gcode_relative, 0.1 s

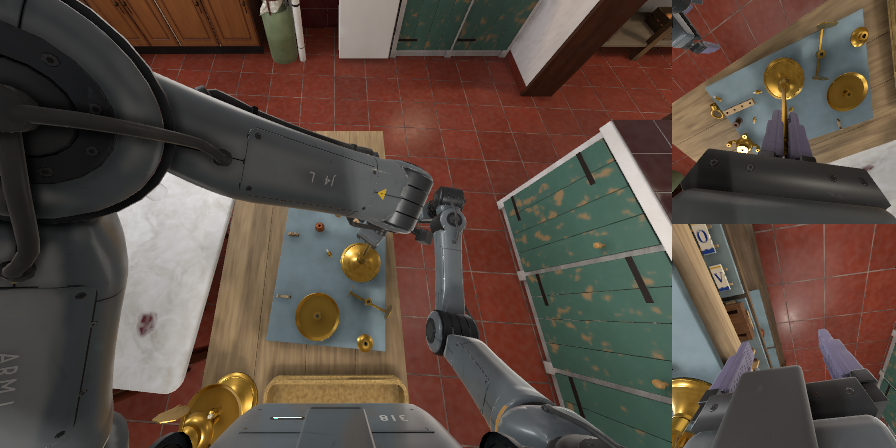R 523 -331 56, 0 0 -100, 0 -100 0, 94. L 389 -92 316, 0 0 -100, -78 63 0, 10. Base. Head 0 69. Camera 216 0 854, 36 0 -93, 0 -100 0

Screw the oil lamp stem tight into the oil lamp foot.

T2 G91 G1 X0.0 Y0.0 Z0.0 A0.0 B0.0 C6.2 S20.5
